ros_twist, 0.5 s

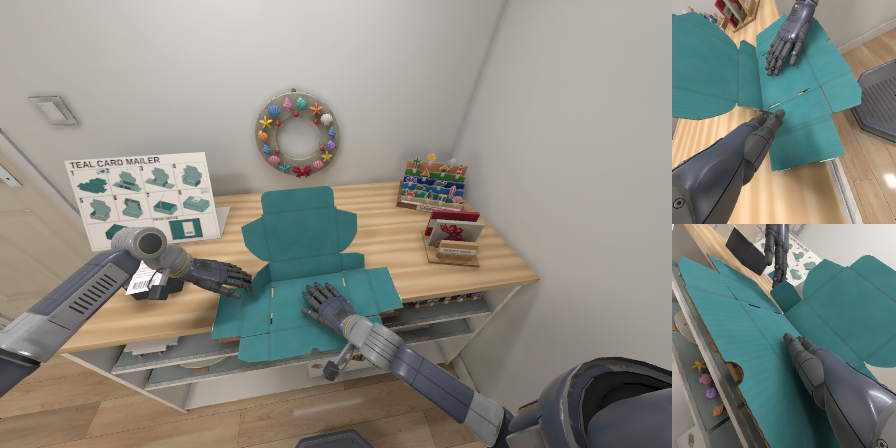R 425 -34 778, 29 12 -95, 80 51 31, 29, tips 55 104 74, 27 143 97, 5 154 102, -18 145 97, -40 123 85. L 488 261 866, -8 25 -97, -30 92 26, 29, tips 56 -104 75, 26 -142 97, 4 -153 101, -18 -145 97, -40 -123 85. Base. Camera 114 -12 1429, 74 -11 -67, -15 -99 0

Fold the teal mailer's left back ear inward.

right_twist: {linear: {x: 0.000, y: 0.000, z: 0.000}, angular: {x: 0.00, y: 0.00, z: 0.00}}
right_gripper: {position: 0.015}
right_thumb: {thumb_x: 0.000, thumb_y: 0.000, thumb_z: 0.000}
right_index: {index_x: 0.000, index_y: 0.000, index_z: 0.000}
right_middle: {middle_x: 0.000, middle_y: 0.000, middle_z: 0.000}
right_ring: {ring_x: 0.000, ring_y: 0.000, ring_z: 0.000}
right_little: {little_x: 0.000, little_y: 0.000, little_z: 0.000}
left_twist: {linear: {x: -0.069, y: -0.095, z: 0.000}, angular: {x: -0.08, y: -0.04, z: 0.35}}
left_gripper: {position: 0.029}
left_thumb: {thumb_x: 0.000, thumb_y: 0.000, thumb_z: 0.000}
left_index: {index_x: 0.002, index_y: 0.000, index_z: 0.002}
left_middle: {middle_x: 0.000, middle_y: 0.000, middle_z: 0.000}
left_ring: {ring_x: 0.000, ring_y: 0.000, ring_z: 0.000}
left_little: {little_x: 0.000, little_y: 0.000, little_z: 0.000}
cmd_vel: {linear: {x: 0.000, y: 0.000}, angular: {z: 0.000}}
